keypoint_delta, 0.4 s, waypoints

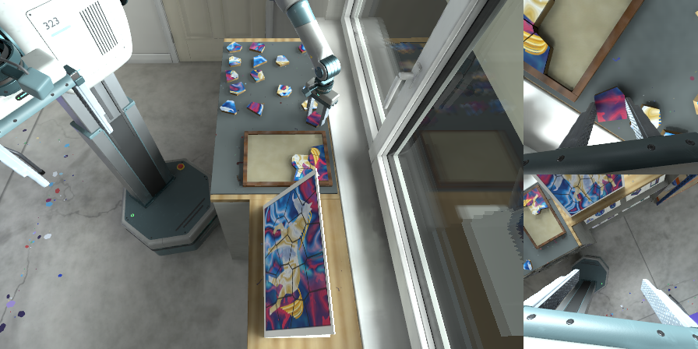R -334 443 301, 0 100 0, -58 0 -81, 128. L 225 975 831, 0 100 0, -70 0 72, 59. Base. Camera 1004, 0 87 50, 100 0 0

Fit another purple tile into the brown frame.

R500500501 L493463453493500472507499526 B500500500
